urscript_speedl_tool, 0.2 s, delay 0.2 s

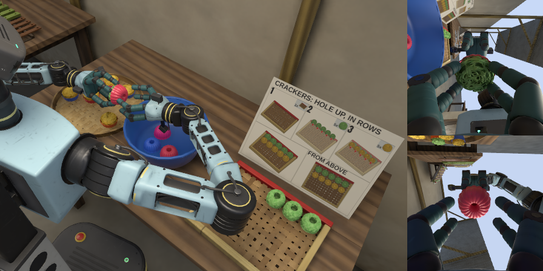R -185 673 724, -89 11 45, -45 0 -89, 57, tips 19 -37 131, 19 36 131, -19 36 131, -19 -36 131. L -240 677 754, 89 -7 -46, -6 -100 3, 38, tips 19 26 131, 19 -28 131, -19 -27 131, -19 27 131. Base. Camera 908, 5 75 66, 100 -6 0

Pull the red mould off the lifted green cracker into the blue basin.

speedl(in_tool([-0.002, -0.001, 0.002, 0.00, 0.00, 0.00]), a=5) # right
rq_move(125) # right
set_thumb([0.000, 0.000, 0.000]) # right
set_index([0.000, 0.000, 0.000]) # right
set_middle([0.000, 0.000, 0.000]) # right
set_ring([0.000, 0.000, 0.000]) # right
speedl(in_tool([0.000, 0.000, 0.000, 0.00, 0.00, 0.00]), a=5) # left
rq_move(202) # left
set_thumb([0.000, 0.000, 0.000]) # left
set_index([0.000, 0.000, 0.000]) # left
set_middle([0.000, 0.000, 0.000]) # left
set_ring([0.000, 0.000, 0.000]) # left
set_base([0.000, 0.000, 0.00])
